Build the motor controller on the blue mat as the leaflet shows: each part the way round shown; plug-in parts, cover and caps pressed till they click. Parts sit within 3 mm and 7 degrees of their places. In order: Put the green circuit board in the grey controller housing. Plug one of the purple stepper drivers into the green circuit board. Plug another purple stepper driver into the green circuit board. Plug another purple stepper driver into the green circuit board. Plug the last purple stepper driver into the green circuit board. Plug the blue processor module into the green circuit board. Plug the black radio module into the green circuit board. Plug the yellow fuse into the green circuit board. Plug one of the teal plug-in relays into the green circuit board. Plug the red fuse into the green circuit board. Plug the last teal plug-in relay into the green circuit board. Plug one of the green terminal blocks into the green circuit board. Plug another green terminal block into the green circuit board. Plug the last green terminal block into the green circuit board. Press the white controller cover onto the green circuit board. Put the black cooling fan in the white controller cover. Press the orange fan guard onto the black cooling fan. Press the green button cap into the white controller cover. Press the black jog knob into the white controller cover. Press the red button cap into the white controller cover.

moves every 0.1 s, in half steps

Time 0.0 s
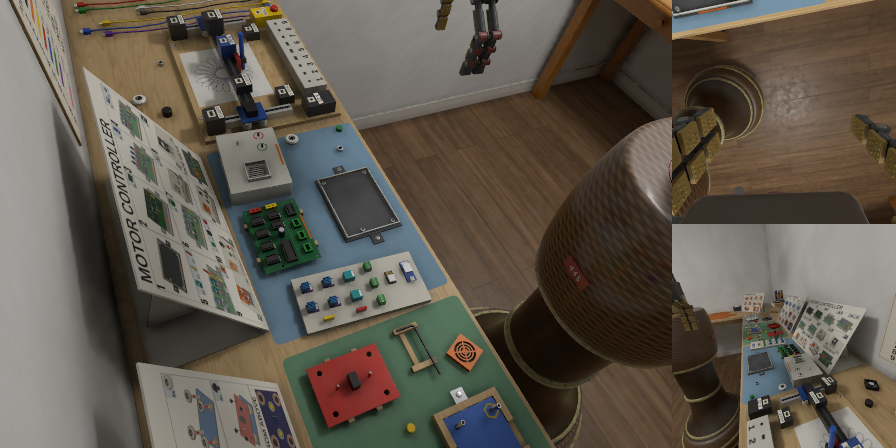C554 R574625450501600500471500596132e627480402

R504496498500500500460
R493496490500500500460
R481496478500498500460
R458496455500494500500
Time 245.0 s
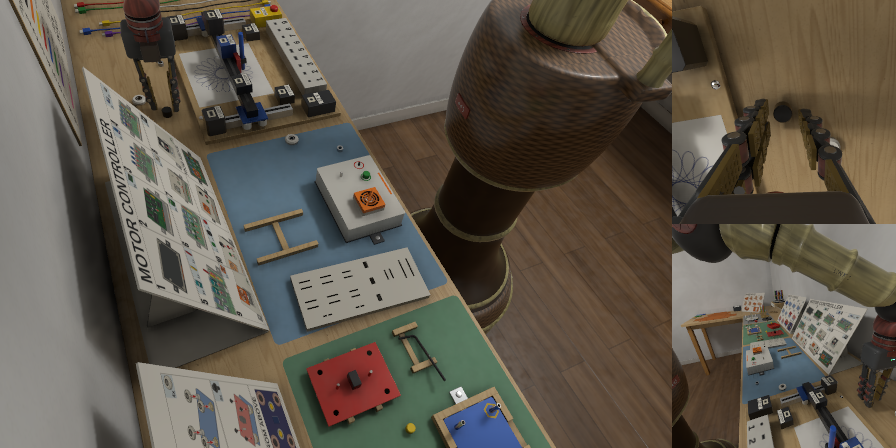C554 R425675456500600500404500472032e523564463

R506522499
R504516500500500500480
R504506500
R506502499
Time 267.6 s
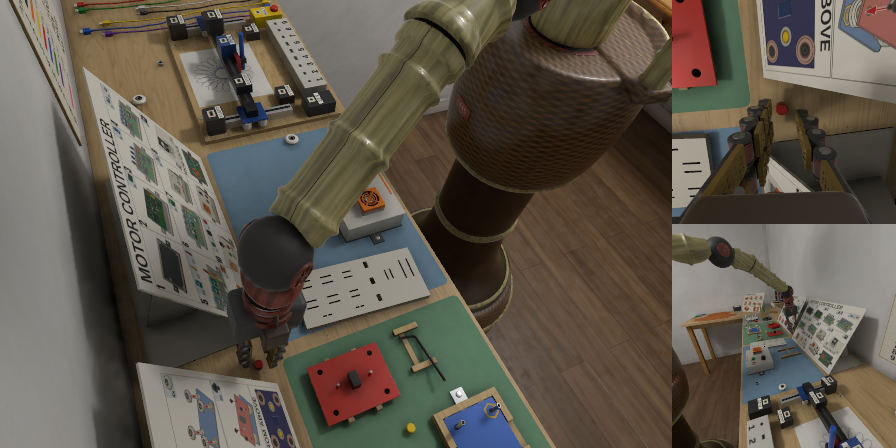C554 R491674315493600497409492460025e561556388

R506500504508500479500
R505498506504500489500
R505494506501500497500
hold
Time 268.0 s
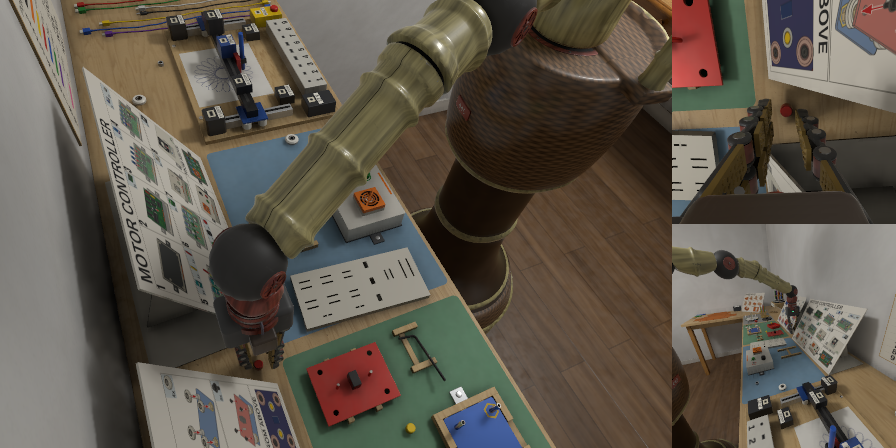C554 R491674315500600500408500460025e558567388

hold
R500506504
R499516503
R502524504
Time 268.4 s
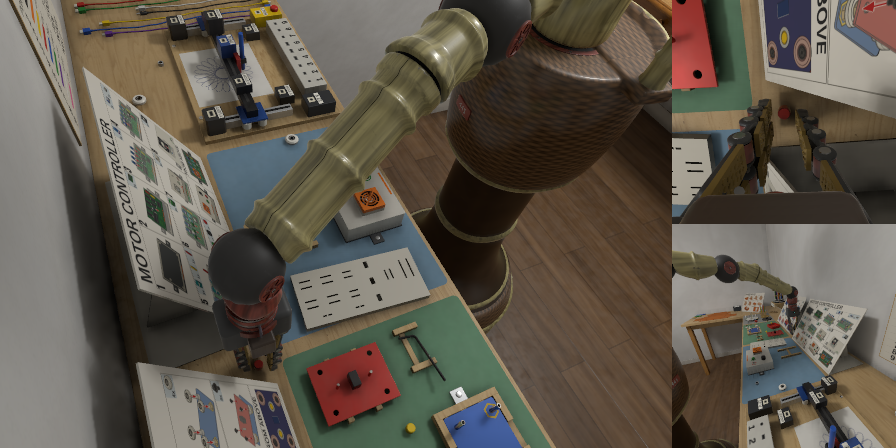C554 R491677315500600500408500460025e558571388

R504520505500500500482
R505512506
hold
hold
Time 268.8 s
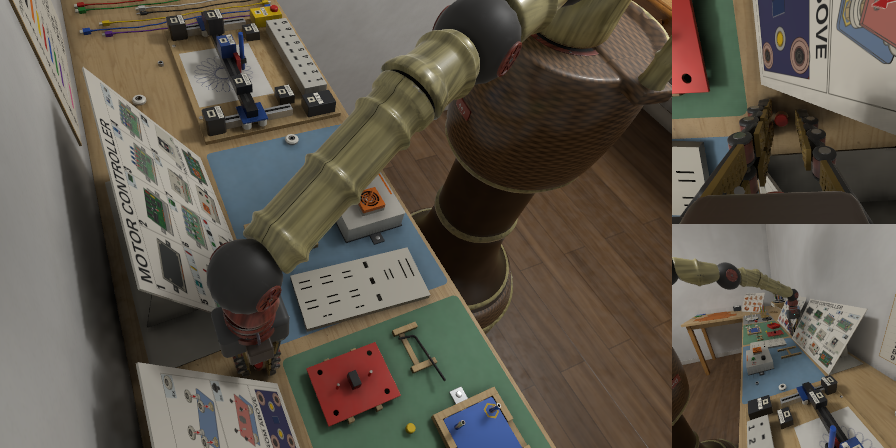C554 R490680314500600500408501460023e558578388

hold
hold
hold
R509494509
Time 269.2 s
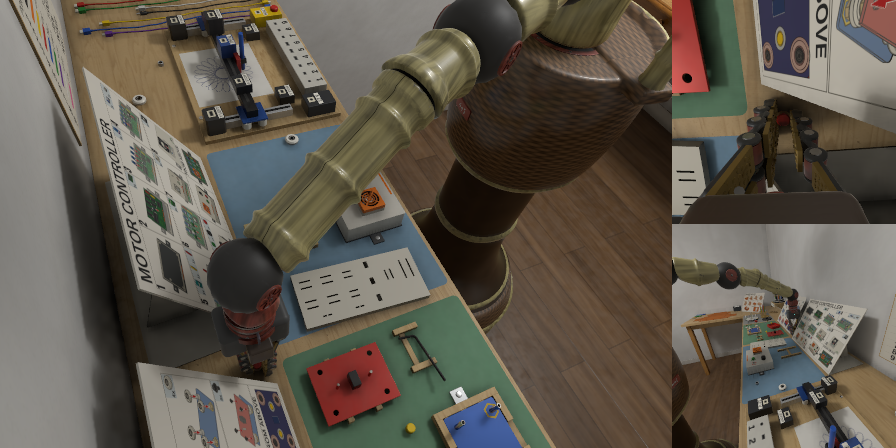C554 R490680314500600500408501460013e558578388

hold
hold
hold
R509478509
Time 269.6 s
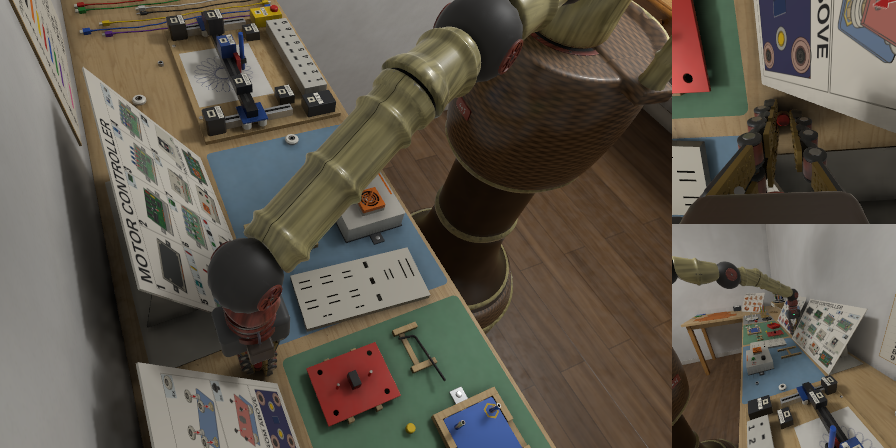C554 R490680314501600500408501460012e558577388

R511460510
R522444514
R539446522
R557452529
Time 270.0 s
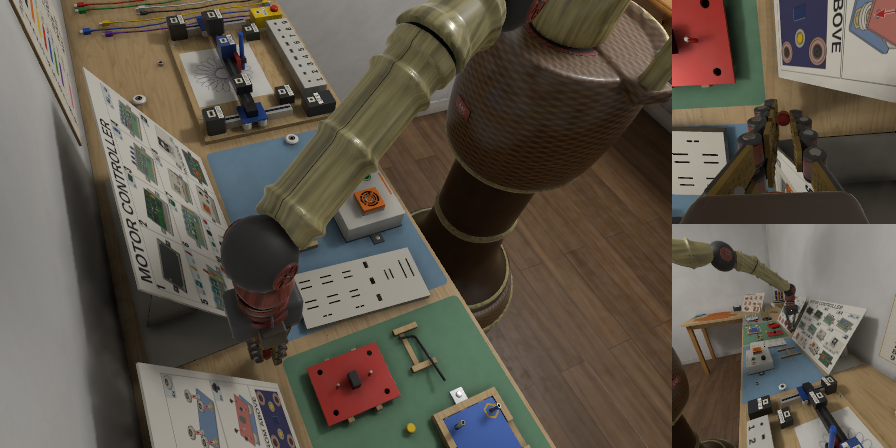C554 R495671317500600500408500460012e559559389

R571456536500500500500
R578460546
R579458554
R574464570502498499500
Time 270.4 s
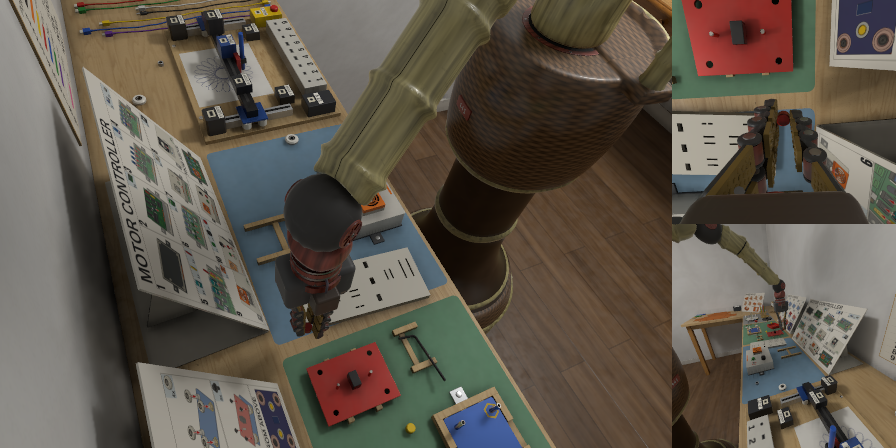C554 R511663326499600499408499460012e566534392

R566468587502496499500
R551478607501492497500
R536484622501490497500
R527490633502490499500
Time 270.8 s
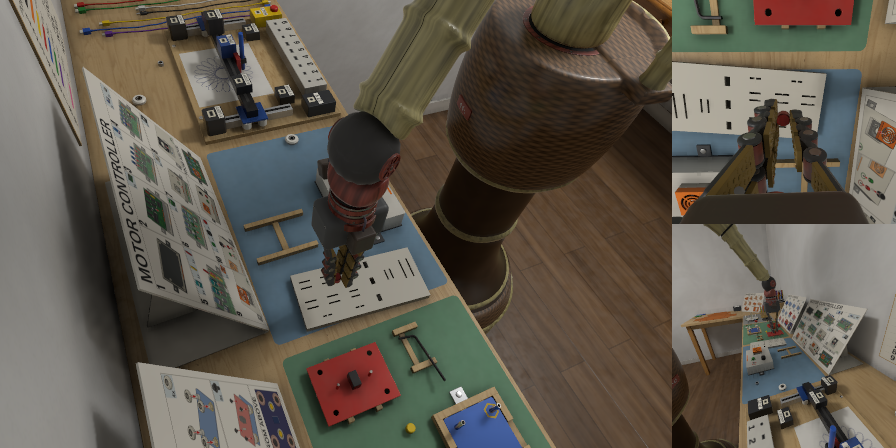C554 R521660348500600499411499455012e571516402

R524492634502490499500
R524494634502488499500
R523494632502488499500
R523492632503488501500
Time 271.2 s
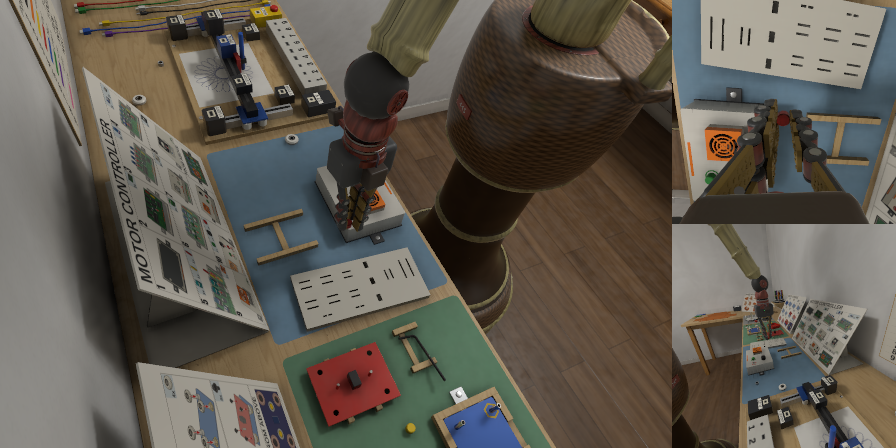C554 R526659375500600499415499448012e572505415

R523492632503488501500
R524492634502488499500
R524494634502488499500
R521496624503490501500
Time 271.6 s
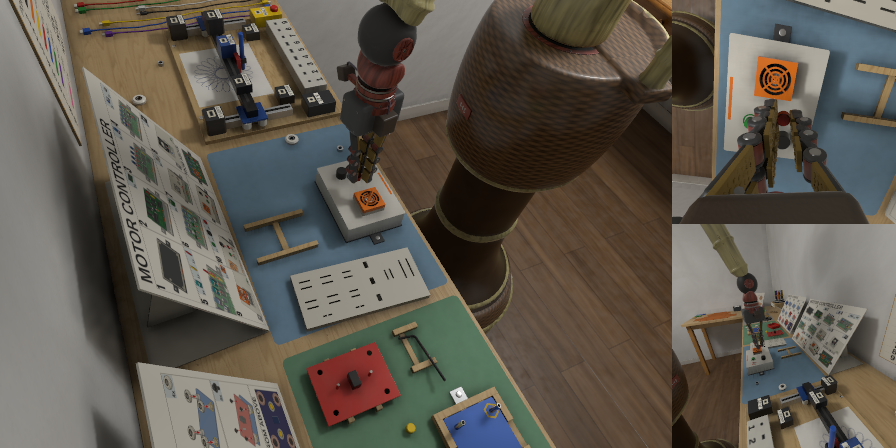C554 R531658402500600499420499441012e572497429

R518500613503492501500
R515510586504494498500
R509522553502496499500
R503534527
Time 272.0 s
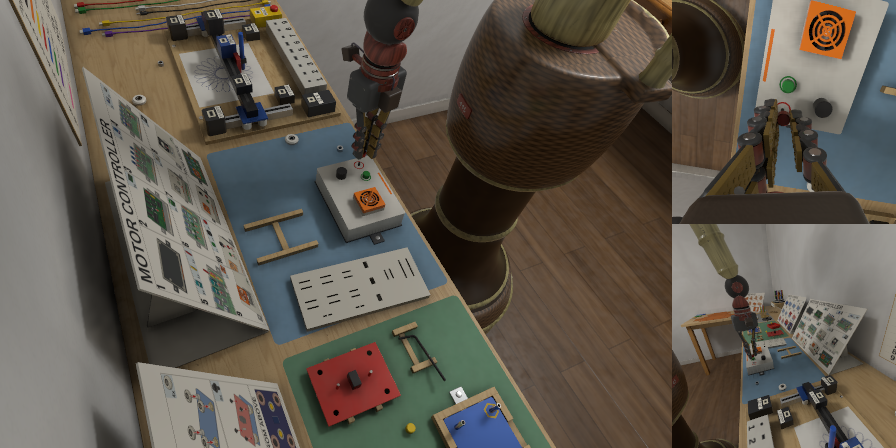C554 R534661417500600499422500437012e570495437

R501538513
R501526506
hold
R502498504
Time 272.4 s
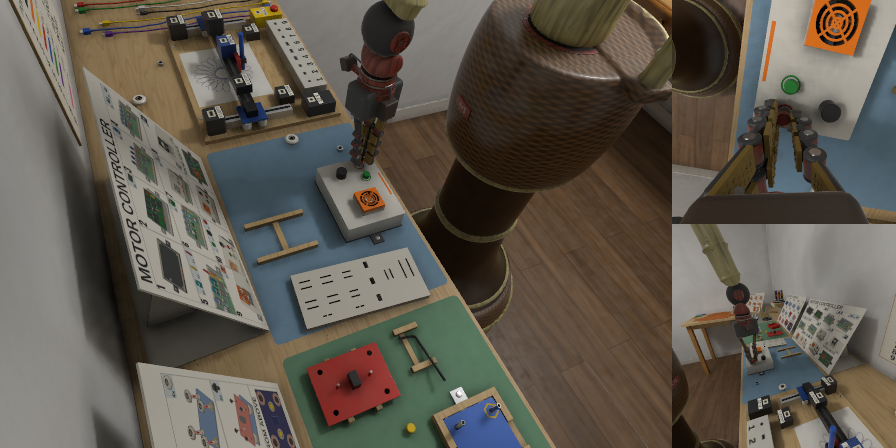C554 R534666418500600500422500437012e567499436

hold
hold
hold
hold
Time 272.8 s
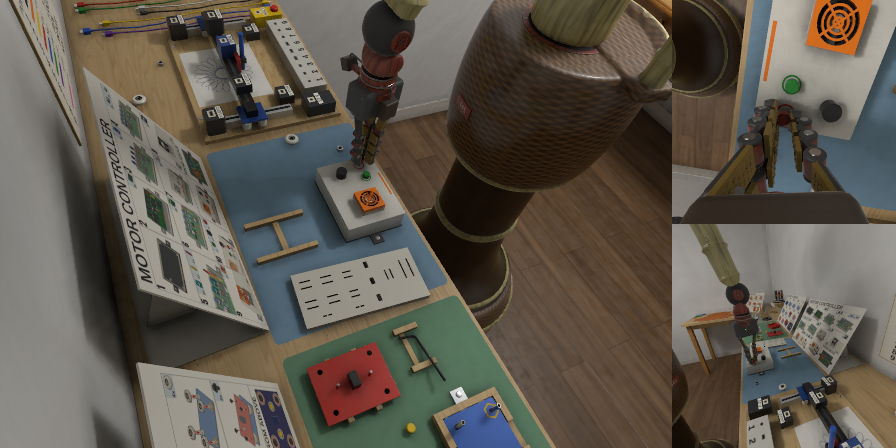C554 R534666418500600500422500437012e567499436

R498498501
R498500501
hold
hold
hold
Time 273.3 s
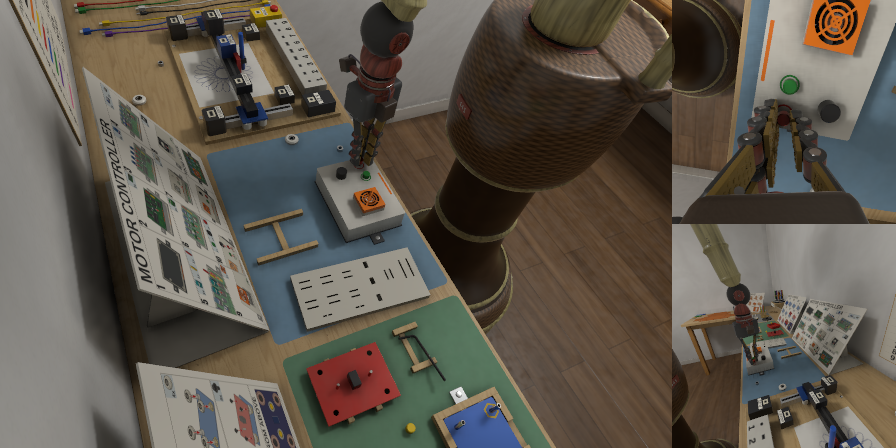C554 R533667418500600500422500437012e567500436

R503498501
R503500501
R503502501
R501502502
R501504502
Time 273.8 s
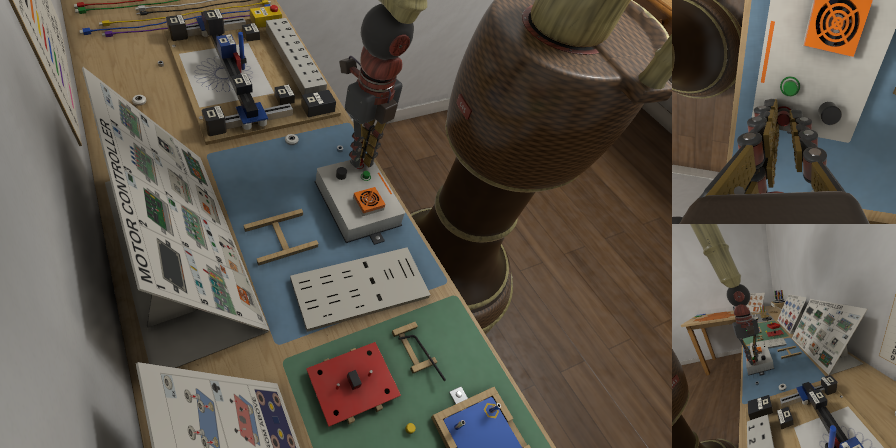C554 R534668418500600500422500437012e566500435

R502506504
R504510505
R504514505
R507520506
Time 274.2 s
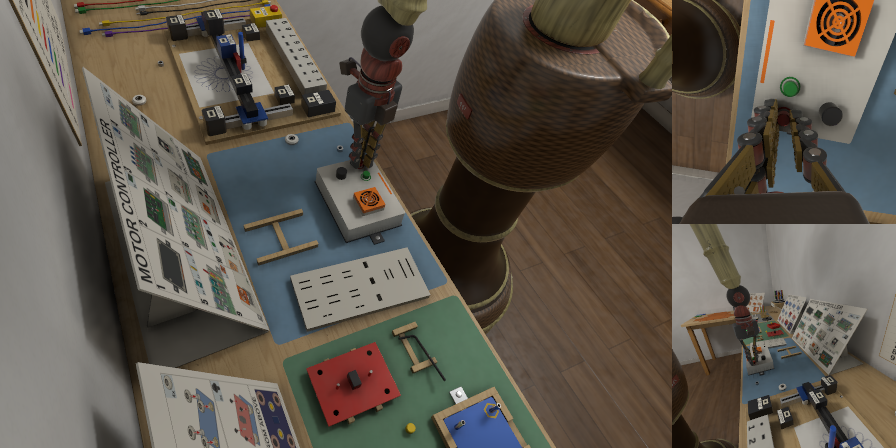C554 R534668418500600499422499437012e566501435

R507528506
R510532507
R510538507
hold
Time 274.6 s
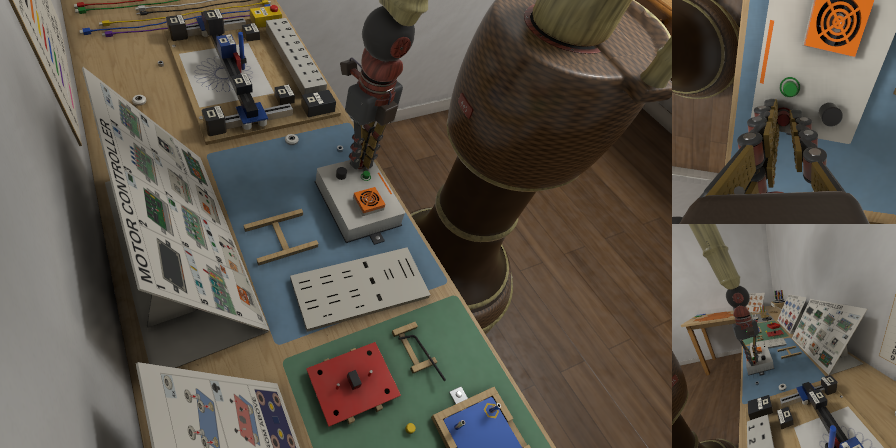C554 R534669418499600499422498438012e565502435

hold
R507530506
R507520506
R504510505
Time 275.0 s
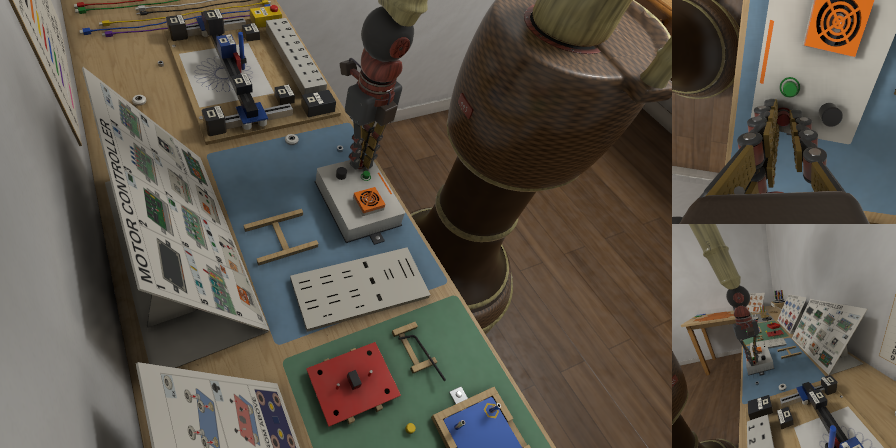C554 R533669418500600499422499437012e565502435

R502502504
R502498504
R502494504
hold
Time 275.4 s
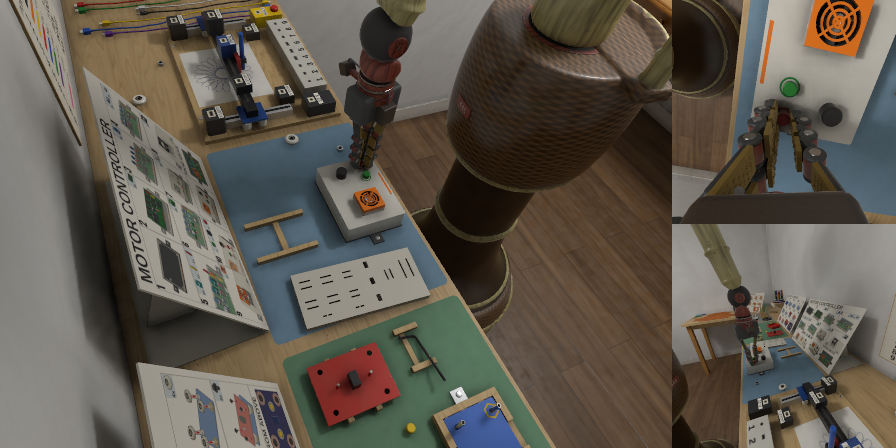C554 R533669418500600500422500437012e566501435

hold
R501494502500500500510
R501494502500500500508
hold
hold
